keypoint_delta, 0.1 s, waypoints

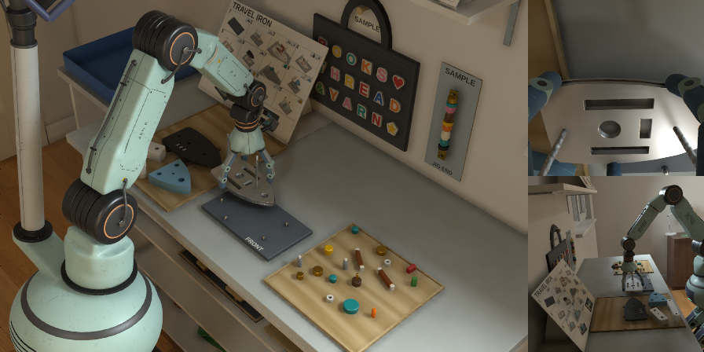R -38 1207 1538, 0 100 1, 15 1 -99, 122, tips 0 -67 149, 53 31 150, -69 37 146. Base. Camera 1261, 0 62 78, 100 0 0

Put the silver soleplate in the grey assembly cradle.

R516499420500503482499498511t497514501i476503499m545475502 B500500500
